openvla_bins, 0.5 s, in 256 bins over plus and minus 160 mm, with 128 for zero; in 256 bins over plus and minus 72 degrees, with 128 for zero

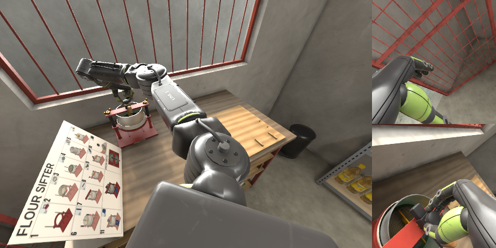R -320 -124 721, 0 73 68, 61 -54 58, 18, tips 14 28 124, 24 59 125, 5 63 126, -10 44 56, -22 42 50. L -440 368 -75, -1 74 67, 99 10 -9, 96, tips 15 12 123, 21 -106 124, 4 -106 125, -13 -107 122, -28 -104 102. Base. Head -72 42. Camera 640, 0 -74 -67

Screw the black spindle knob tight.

128 128 127 128 128 128 102 130 111 130 128 139 129 128 145 131 128 126 131 128 127 130 128 129 127 128 128 128 255 128 128 128 128 128 128 128 128 128 128 128 128 128 128 128 128 128 128 128 128
